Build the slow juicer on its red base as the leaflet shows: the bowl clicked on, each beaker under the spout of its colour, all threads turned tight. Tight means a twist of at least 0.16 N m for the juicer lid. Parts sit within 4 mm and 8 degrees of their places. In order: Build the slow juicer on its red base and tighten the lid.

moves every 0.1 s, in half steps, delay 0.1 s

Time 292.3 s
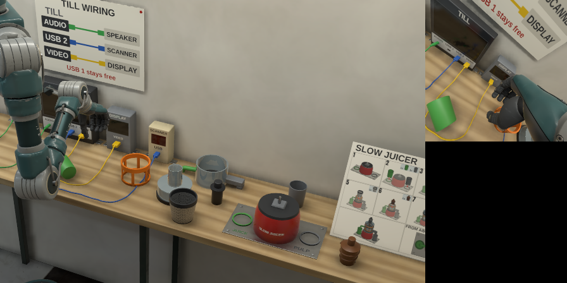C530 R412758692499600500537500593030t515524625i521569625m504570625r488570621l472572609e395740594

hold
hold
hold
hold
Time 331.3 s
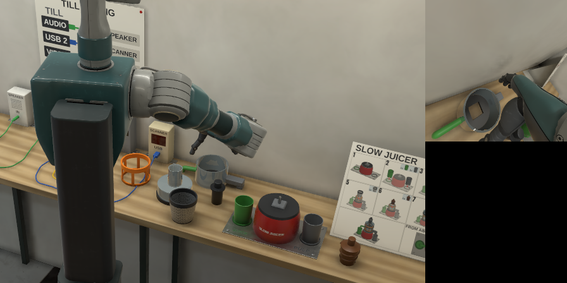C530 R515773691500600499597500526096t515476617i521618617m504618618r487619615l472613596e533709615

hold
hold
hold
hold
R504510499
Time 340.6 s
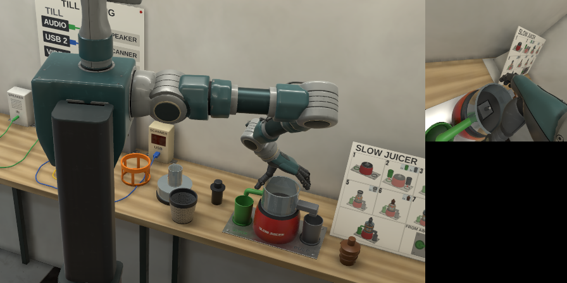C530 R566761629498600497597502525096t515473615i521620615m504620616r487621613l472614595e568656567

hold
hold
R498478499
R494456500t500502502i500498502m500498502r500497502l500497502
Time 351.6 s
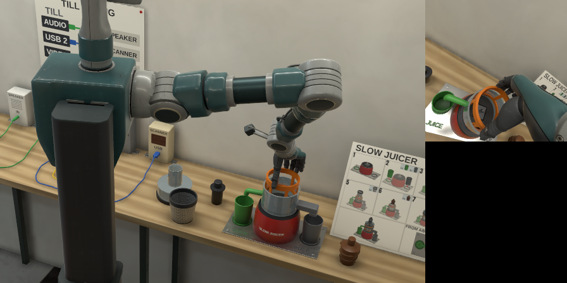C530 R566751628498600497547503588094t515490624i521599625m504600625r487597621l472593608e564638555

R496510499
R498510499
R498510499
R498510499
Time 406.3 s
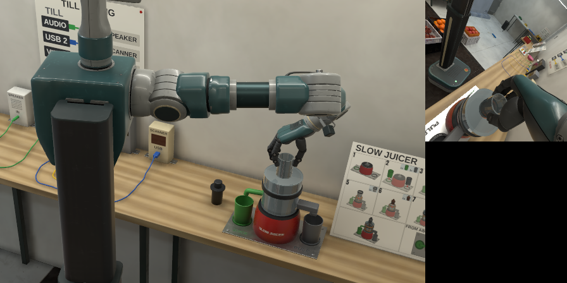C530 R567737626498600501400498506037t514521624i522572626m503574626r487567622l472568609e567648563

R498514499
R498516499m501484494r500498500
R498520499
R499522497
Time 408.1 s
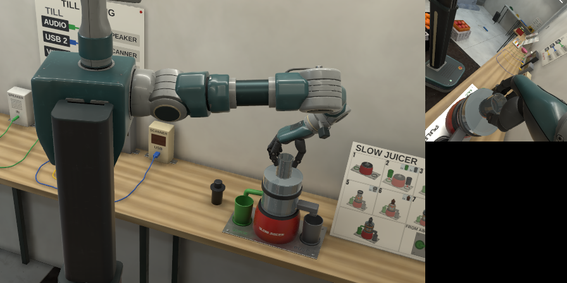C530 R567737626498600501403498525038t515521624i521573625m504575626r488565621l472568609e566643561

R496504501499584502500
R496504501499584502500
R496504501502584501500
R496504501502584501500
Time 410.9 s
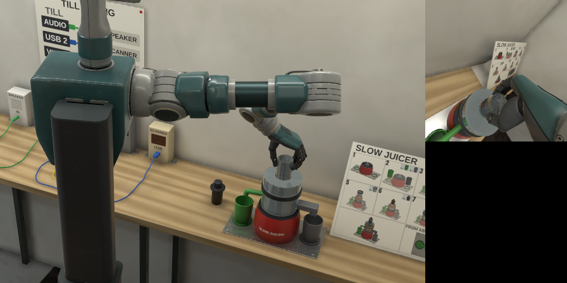C530 R566738628502600500599498511038t515521624i521573625m504575626r488565621l472568609e567646560

R499504497499518502500
R499504497500516500500
R497504497500516500500
R499504497500516500500
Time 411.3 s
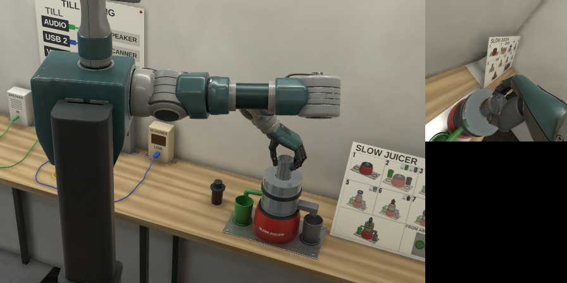C530 R566738628502600500600498499038t513521624i521572625m504575626r488565621l472568609e567649562

R499504497500516500500
R497502497499516502500
R497502497499516502500t506539485i499477493m500484495r500497499
R497504497500514500500
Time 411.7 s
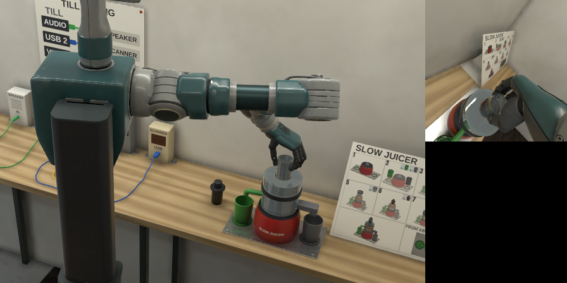C530 R566738628502600499599498488038t512521624i522572625m504575626r488565621l472568609e567651563

R497502497500514500500
R497502497499516502500t508540485
R497502497499514502500
R497502497500510500500
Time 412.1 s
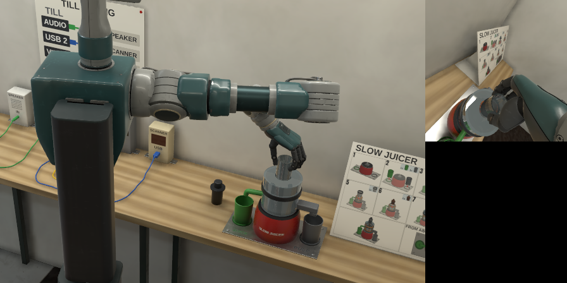C530 R567738628501600499598499478038t512521624i522572625m504575626r487565621l472568609e568653565

hold
R497502497500506500500
R497502497500506500500
R497502497500508500500
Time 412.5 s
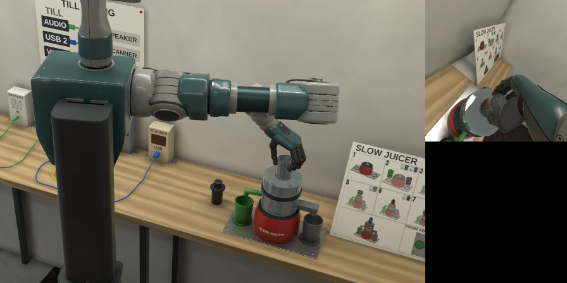C530 R567738628502600499597498474038t512521624i522572625m504575626r487565621l472568609e568654566

Rt509540484
R497502497499506502500
R497502497499508502500
R497502497500508500500
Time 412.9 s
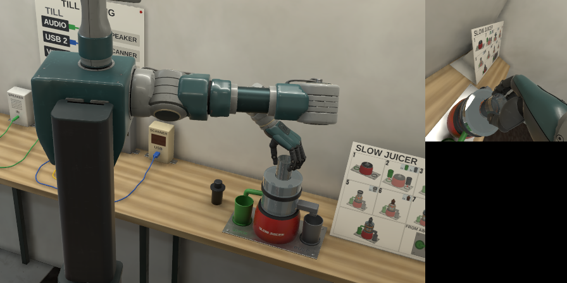C530 R567738628501600499596498471038t513521624i523572625m504575626r487565621l472568609e568655566

R497502497500506500500
R497502497502506501500t510540484r500498500
R497502497502510501500
R499502497500514500500
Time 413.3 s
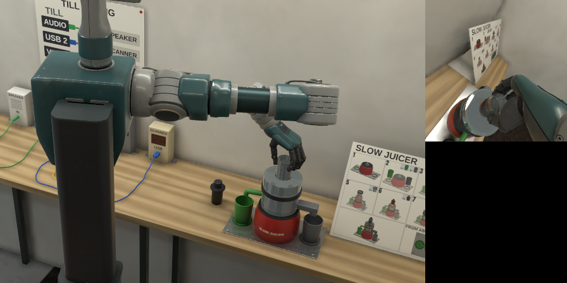C530 R567738628501600499595498467038t513521624i523572625m504575626r487565621l472568609e568656567

R499502497500514500500r500501500
R499502497500510500500r500503501
R499502497499508502500
R499502497499508502500t510540484r501498499
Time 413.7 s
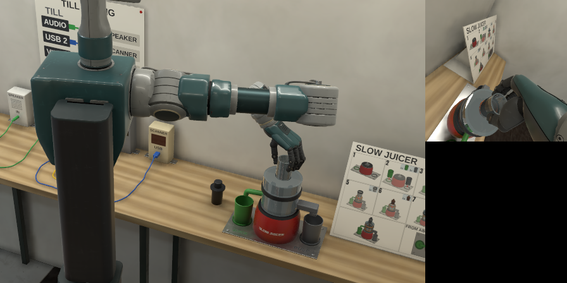C530 R567738628502600499592498461038t514521624i523572625m504575626r487565622l472568609e568657568

hold
R497502497500506500500
Rr500496499
R499498497500498500500
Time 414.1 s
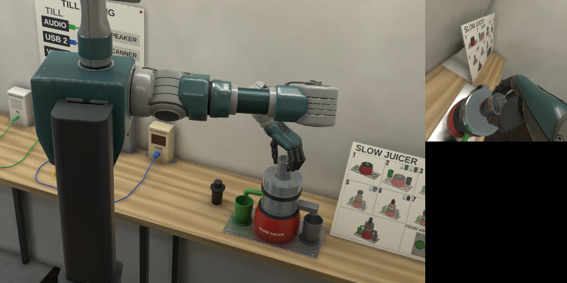C530 R567739628501600498591498458038t514521624i523572625m504575626r488565621l472568609e568657568

hold
Rm500483494r500501500
hold
hold
R498496499t510540484r500498499
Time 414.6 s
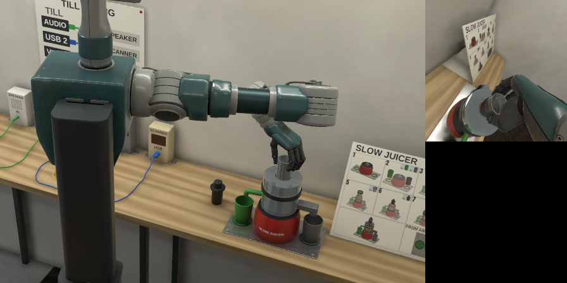C530 R567738628501600498592498460038t514521624i523572625m504575625r487565621l472568609e568657568

R498494499
R499492497i497477493r500496499
R499490497
Rr501499500
Rr500501501
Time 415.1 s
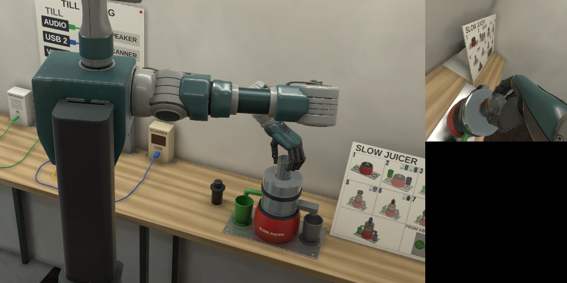C530 R567738628501600498592499460038t514520624i522572625m504575625r487563621l472568609e568657568

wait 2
R497498497500500500500t511541484r500502500
hold
R497496497
Rr501496499
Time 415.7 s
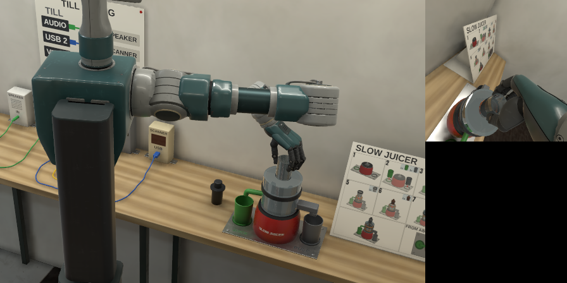C530 R567738628501600498592499461038t515521624i522572625m504575625r487566622l472568609e568656567

R498498499500500500500
hold
Rr500499500
hold
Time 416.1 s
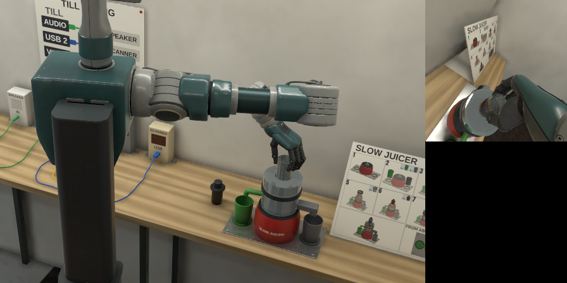C530 R567738628501600498593499463038t515521624i521572625m504575625r488564621l472568609e568656567

Rt507530491i499483496m500489497r500501500
R497494497500506500500t502509498i500495499m500497499r500500499
R497492497500510500500t500499500i500501500m500501500r500500499l500501500
Rt500499500i499501500m500501500r500501500l500502500
Rt501499500i499502500m500501500r500502500l500503500
Rt501499500i500502500m500502500r500503500l500503500
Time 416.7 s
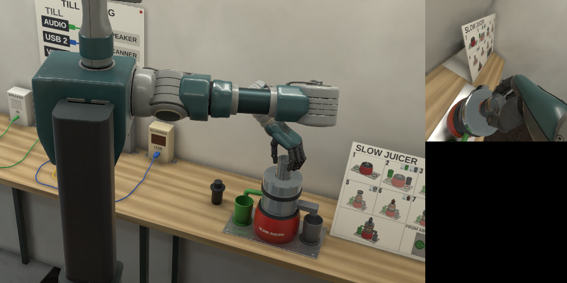C530 R567738628501600498591499459042t514518624i522574626m504576626r487565621l472569609e568657568

Rt501494500i500506500m500506500r500508500l500508500
Rt501490500i500512500m500511500r500517501l500515500
Rt500491500r500517501l500515500
Rt500495500i499505500m500504500r500511500
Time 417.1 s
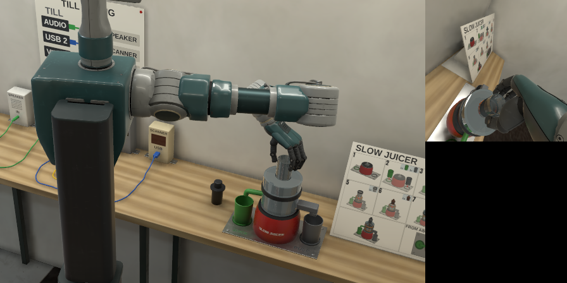C530 R567737628501600498591499459054t515512624i522581626m504583626r487575621l472579610e568657568

Rt500499500m500499500
Ri500499500l501500500
hold
R497484497
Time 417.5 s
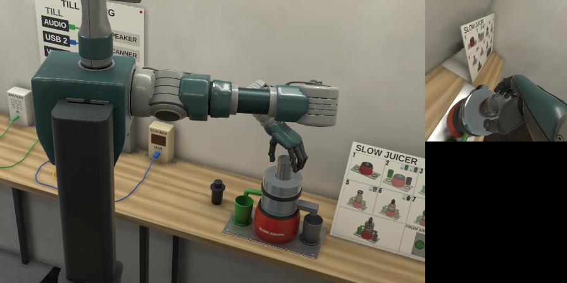C530 R567738628501600498591499459063t515508624i521586626m504586626r487586621l472588609e568657568

R497462497t500501500i500501499r500499500
R488440504501494498500t500505500i500496499m500495499r500495500l500495500
R476428514503486499500i500496500
R459446525502476501500t500505500i500494500m500495500r500495500l500496500
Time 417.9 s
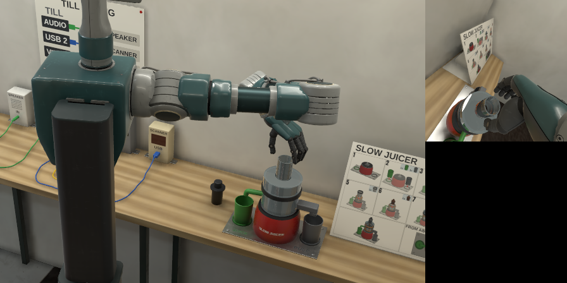C530 R565729629501600499592498461058t515511624i521584625m504583625r487583621l473585610e568654566

R443478534500468500500t500504500i500494500m500495500r500496500l500496500
R434506542500462500500t500504500i500497500m500499500
R432522545502460501500t501518497i500492499m500496499
R432532545502460501500t500503500i500498500m500499500
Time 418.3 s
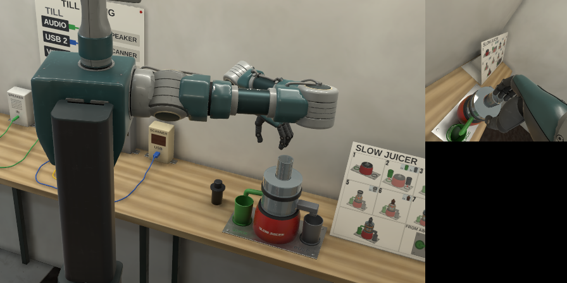C530 R554725637501600500599499485047t515516624i521578625m504579625r487578621l473580609e568658570

R433540544500460500500t501512498i500493499m500495499
R433548544500460500500t499492502i500503501m500500501
R433554544502462501500t499493501
R433562544502462501500t499491501m500502501
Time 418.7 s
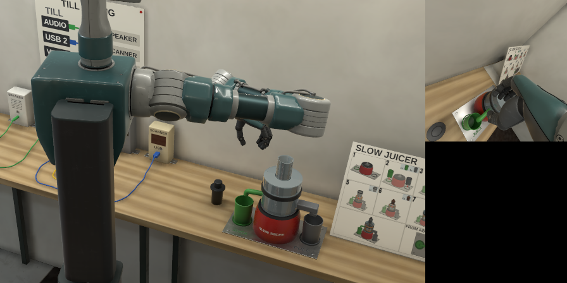C530 R540734647500600500599500514038t515522624i521574625m504576625r487578621l473580609e566670579

R434572542500462500500
R439580539501464498500e478552537
R444586537503466499500
R455590530502472501500
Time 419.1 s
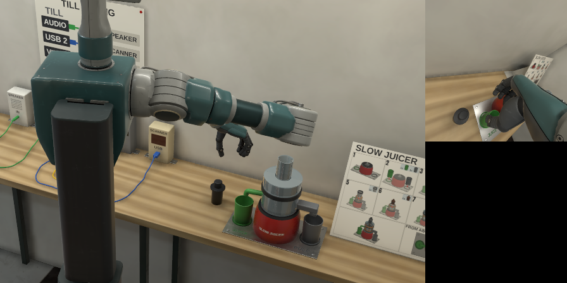C530 R527751656501600500592499540046t515516625i521577626m504577626r487578621l473580609e561682588

R465594521502480501500
R478580513502488501500
R488562504500494500500
R496536501
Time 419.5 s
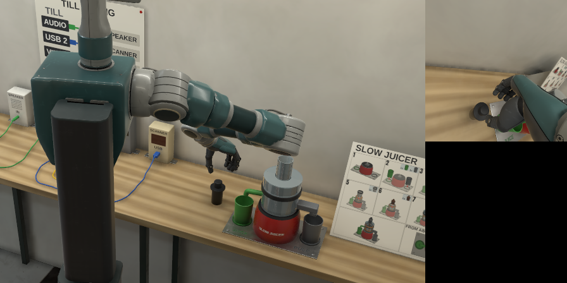C530 R520769661500600500585500552046t515516625i521577626m504577626r487578621l473580609e556693592

hold
hold
R499502497t500502500i500499500m500499500l500501500
R499518497t500506500i500494500m500494500r500495500l500496500
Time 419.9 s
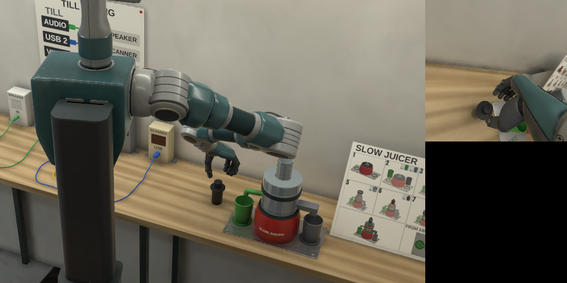C530 R520772661500600500585500552046t515516625i521577626m504577626r487578621l473580609e555695593

R499536496
R499542496t500505500i500494500m500494500r500495500e493510502
R499536497t500505500i500494500m500494500r500495500l500496500
R498520499i500494500m500494500r500495500l500496500
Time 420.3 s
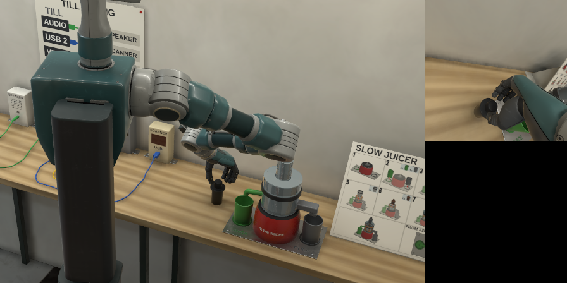C530 R520779660500600500585500552033t515522625i521570626m504570626r487572622l473576609e553697593

R499508497t500504500i500494500m500494500r500495500l500496500
Rt500505500i500494500m500494500r500495500l500496500
Rt500505500i500494500m500494500r500495500l500495500
Rt500500499m500499500r500495500l500495500
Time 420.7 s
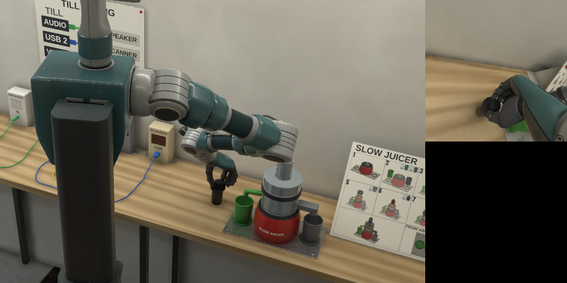C530 R520781660500600500585500552022t515526625i521563626m504563626r487566622l472570609e552698593

Rt501508498i500496499m500498499r500492500l500491500
Rt501515496i499494498m500497498l500491500
Rt502518496i499493497m501496498
Rt501513497i499494497
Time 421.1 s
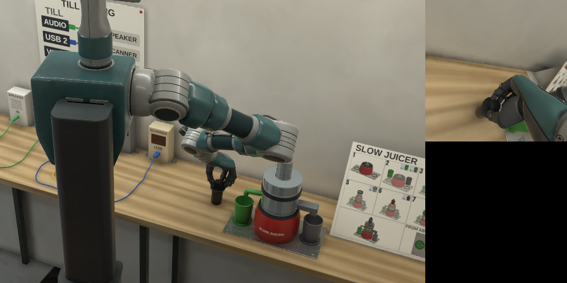C530 R521781660500600500585500552020t515528624i521562626m503563626r487558622l472560610e552698593

Rt501511497i500493497
Rm500495498
hold
hold
R498476499
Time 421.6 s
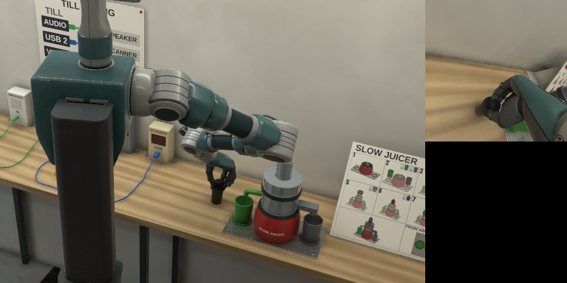C530 R520781660500600500585500552020t515528624i521562625m504563626r487557622l472559609e552698593

R499452497
R499428496
R503414492
R508402490t500512497
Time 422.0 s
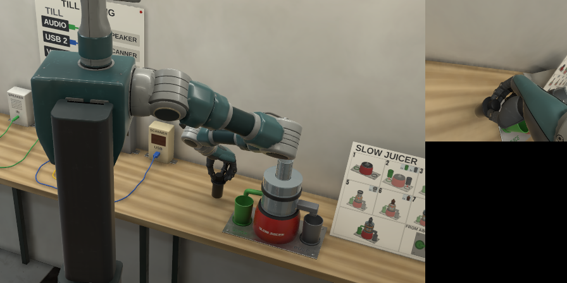C530 R521773660500600500585500552020t515528624i521562625m504563626r487557622l472559609e555695592

R511396487499500502500t501514496i499492498m500495498e531440484
R517396483t501516496i499491498m500494498e531434479
R522398480t501516495i499490497
R528402476
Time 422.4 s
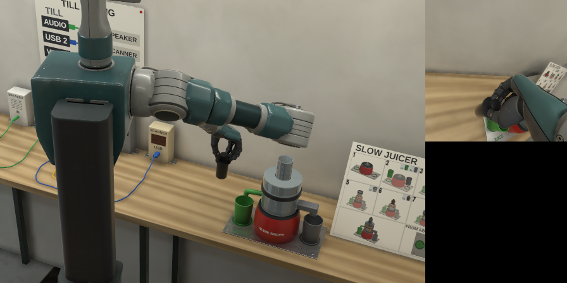C530 R524751658499600501585500552020t515528624i521563626m503563626r487557622l472559609e561683589

R534404472m501494497
R540410468
R545414463t500510498i500493498m501495498
R554420458
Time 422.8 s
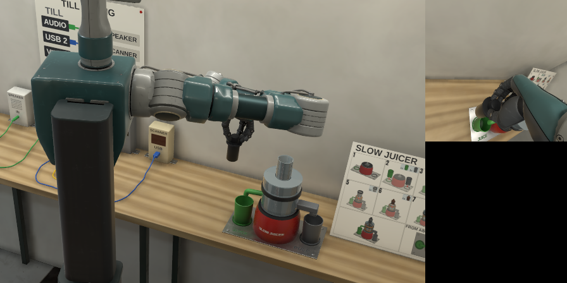C530 R531731653499600500585500552019t515528624i521562626m504563625r487557622l472559609e566669579

R560426454
R565436449t500512497
R568444448
R574456444e469414399
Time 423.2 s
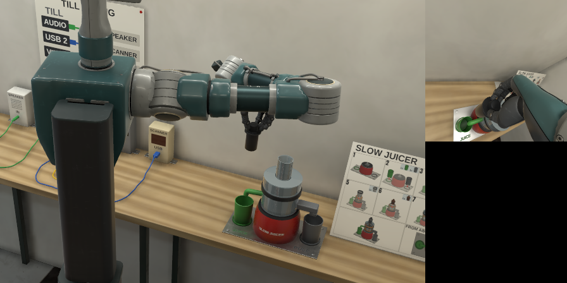C530 R544715643499600500585500552020t515528624i522562626m504563625r487557622l472559609e567649561

R576468443
R571482447
R559496456t501513496
R540512472t502515496i499492497m500494498
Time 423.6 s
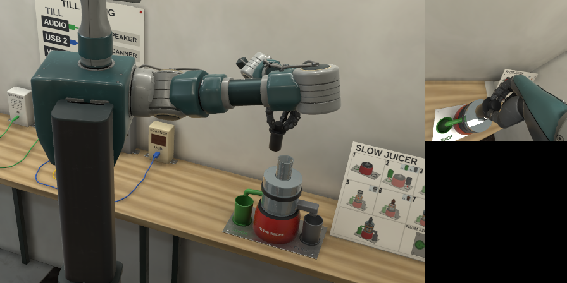C530 R560708632499600500585500552020t515528624i522562626m504563625r487557622l472559609e560633542

R523522485t502517495i499491497
R507518494
Rt501514497i499492498
Rt501511497i499493498m500495498
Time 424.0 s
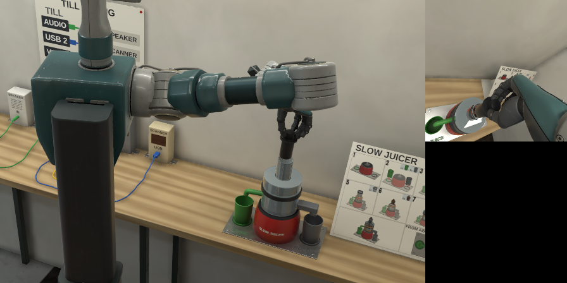C530 R567712628499600500585501552019t515528624i521562625m504563626r487557622l472559609e557630538

hold
hold
Rm501495498
R497500501
hold
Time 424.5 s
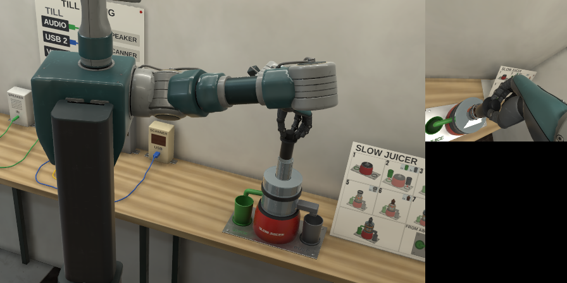C530 R566712628500600500585500552020t515528624i521562626m503563625r487557622l472559609e557630538

R497500501
hold
hold
R498500499
R500502500499500497500
